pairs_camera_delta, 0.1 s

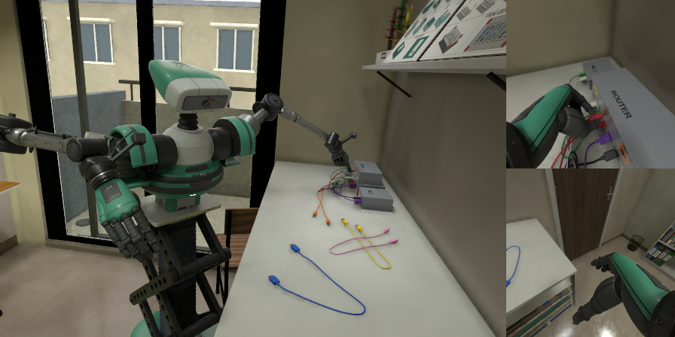R -220 141 712, 38 81 45, 40 30 -87, 96, tips 15 -12 123, 21 106 124, 4 106 125, -13 107 122, -28 104 102. L 485 3 1702, 47 86 18, -13 27 -95, 1, tips 16 -34 124, 16 -57 125, 6 -44 67, -10 -41 60, -22 -40 55. Base. Camera 568, 5 -96 -29

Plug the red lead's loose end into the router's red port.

R: position x=+0 y=+0 z=+0 | L: position x=+2 y=+0 z=+0 rotation rx=+0.0 ry=+0.2 rz=+0.0 grip=-1 thumb thumb_x=+0 thumb_y=-4 thumb_z=-1 index index_x=+1 index_y=+4 index_z=-1 middle middle_x=+0 middle_y=+0 middle_z=+0 ring ring_x=+0 ring_y=+0 ring_z=-1 little little_x=+0 little_y=+0 little_z=+0 | base forward=+0 left=+0 turn_left=+0.0
